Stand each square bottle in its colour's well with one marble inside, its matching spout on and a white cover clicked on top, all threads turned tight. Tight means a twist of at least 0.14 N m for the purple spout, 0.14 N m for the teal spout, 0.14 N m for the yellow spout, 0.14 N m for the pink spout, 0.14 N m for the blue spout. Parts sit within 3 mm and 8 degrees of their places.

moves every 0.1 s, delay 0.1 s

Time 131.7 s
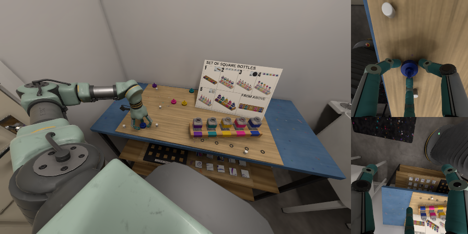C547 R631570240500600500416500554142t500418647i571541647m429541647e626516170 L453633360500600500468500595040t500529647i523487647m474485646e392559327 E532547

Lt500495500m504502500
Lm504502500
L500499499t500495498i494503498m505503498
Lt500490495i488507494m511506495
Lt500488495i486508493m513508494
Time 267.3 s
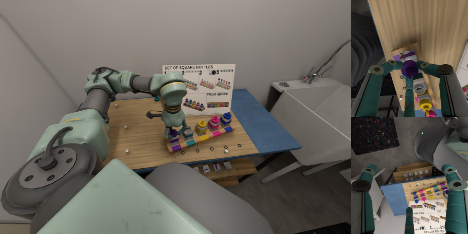C547 R583529251500600500416500554142t500418647i571541647m429541647e604481184 L498609328500600500462500593031t500525646i519488645m480489645e433558351 E532547

L500499499500560500500
L499499499500560500500
L500499499500560500500i478515487
L499499499500560500500
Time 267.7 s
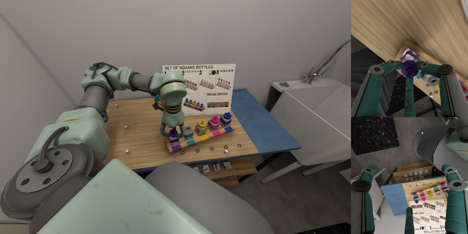C547 R583529251500600500416500554142t500418647i571541647m429541647e604481184 L498609328500600500525500597031t500525646i520488645m480489645e433554351 E532547

L499500499500560500500
L500500499500560500500
L500500499500560500500
L500500500500561500500
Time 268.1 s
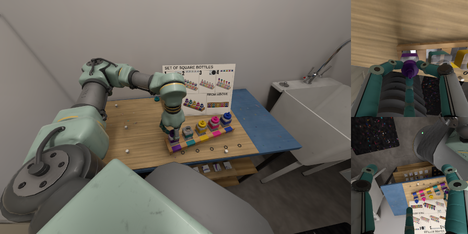C547 R583529251500600500416500554142t500418647i571541647m429541647e604481185 L498609328499600500578500562031t500525646i520488645m480488645e433550351 E532547

L500500500499561500500
L499500499499561500500
L499499499499560500500
L500499499500560500500
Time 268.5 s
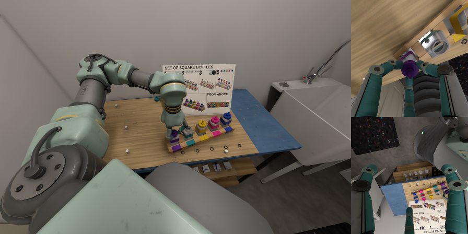C547 R583530251500600500416500554142t500418647i571541647m429541647e604481185 L498609328499600500600501502031t500525646i520488645m480488645e433547351 E532547

L500499499500560500500
L500500499500560499500
L499500499500560500500
L499499499500560500500
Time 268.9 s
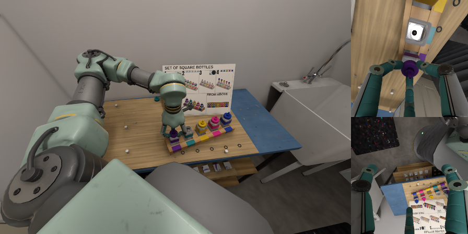C547 R583529251500600500416500554142t500418647i571541647m429541647e604481184 L498609328500600500582500442031t500525646i519488645m480489645e433543350 E532547

L500499499500561500500
L500499499499561500500t500480491i480517487m524512487
L500500498499555500500
L499499499500494500500t500480490i482520487m527509486
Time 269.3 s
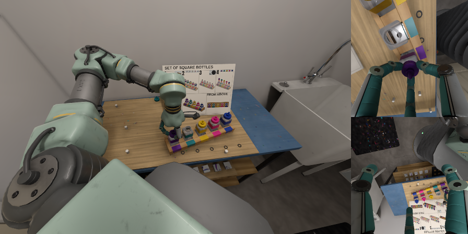C547 R583530251500600500416500554142t500418647i571541647m429541647e604481184 L499609328500600500539500408031t500524646i517485645m477492646e433541350 E532547

L499499499501477500500
L499498499i485524487m529503486
hold
Li479521486m524507488
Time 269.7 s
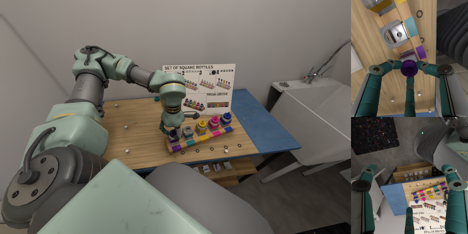C547 R583529251500600500416500554142t500418647i571541647m429541647e604481184 L498609328500600500548501413031t500524645i522487646m481490645e433541350 E532547

Lt500485493i480515489m518507491
Lt500494498i492506497m507503497
L500498500t500501500i500499500m499500500
L500497500t500502500i501499500m498499500
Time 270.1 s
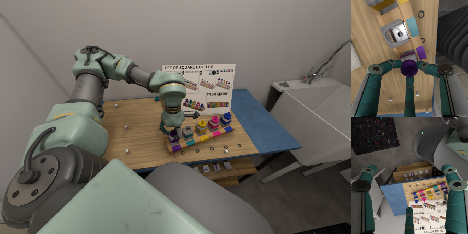C547 R583529251500600500416500554142t500418647i571541647m429541647e604481185 L498609328500600501550501414033t500525646i523487646m480490645e433541350 E532547

L500496499t500503500i502499500m498498500
L500488499t500503500i503499500m497498500
L500479499500499500500t500506500i505497500m493495501
L498469502501490500500
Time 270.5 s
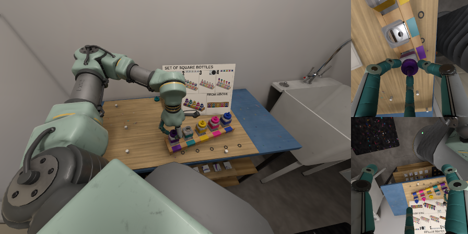C547 R583529251500600500416500554142t500418647i571541647m429541647e604481184 L499607328500600500550500413041t500530646i526485646m477487645e433540350 E532547

L496463507501479500500t500503501m495496501
L491460517502463499500t500501501
L486459527502451499500
L480460537502443499500
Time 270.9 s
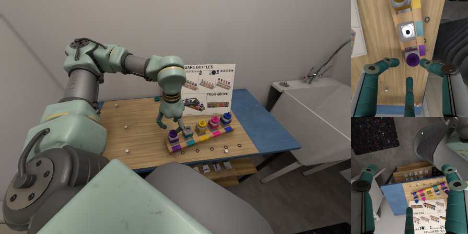C547 R583530251500600500416500554142t500418647i571541647m429541647e604481184 L497597331500600502569501428050t500533647i529483647m472484646e430536349 E532547

L477462543502439499500
L473464547503437498500
L471465550503437498500
L467466554504437497500
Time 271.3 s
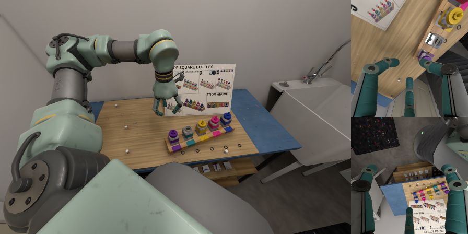C547 R583529251500600500416500554142t500418647i571541647m429541647e604481184 L489584347500600504600500493050t500533647i529483647m472484646e419533344 E532547

L464467557503437497500
L461469561504436497500
L459471563503436496500
L459475565504437496500
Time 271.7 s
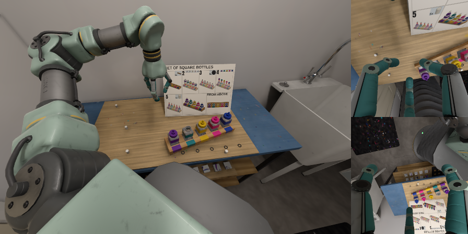C547 R583529251500600500416500554142t500418647i571541647m429541647e604481184 L478575365500600507582496557050t500533647i529483647m472484646e413532340 E532547

L460477566504437496500
L464481565504437495500
L469484564504437495500
L477489562504437494500m499500500
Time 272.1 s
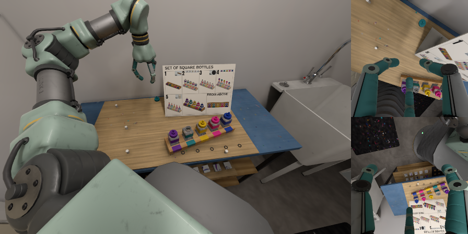C547 R583529251500600500416500554142t500418647i571541647m429541647e604481184 L467569383500600509535491593050t500533647i529483647m472484646e412531339 E532547

L483493560504437494500
L490499557504437493500
L495506555504437493500
L500519552504439493500
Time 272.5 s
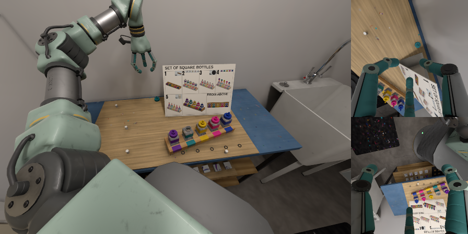C547 R583529251500600500416500554142t500418647i571541647m429541647e604481184 L462567402500599512468488594050t500533647i529483647m471484646e418531342 E532547

L503534548504442493500
L504553536503454494500
L504567524503468496500
L502567511502482497500
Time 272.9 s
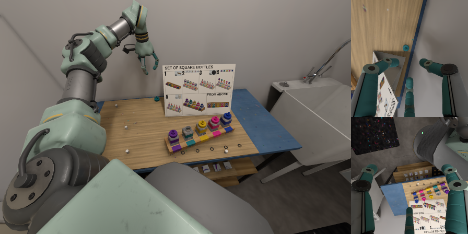C547 R583529251500600500416500554142t500418647i571541647m429541647e604481184 L462581418499599515418491557051t500533647i529483647m471484646e429539349 E532547

L501558504502491498500
L500538500501496499500
hold
L501507498
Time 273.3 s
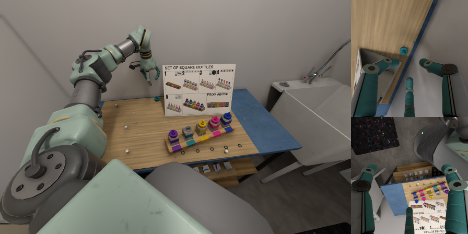C547 R583529251500600500416500554142t500418647i571541647m429541647e604481184 L462596419499599516414491549051t500533647i529483647m471484646e428548349 E532547

hold
hold
hold
hold
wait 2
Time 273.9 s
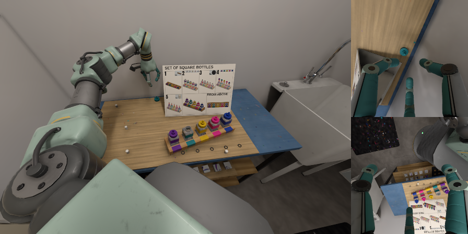C547 R583529251500600500416500554142t500418647i571541647m429541647e604481184 L462597419499599516414491550051t500533647i529483647m471484646e428548349 E532547

L501497498
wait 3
Lt500492500i502499500m498498500
Lt500492502
Lt500484496
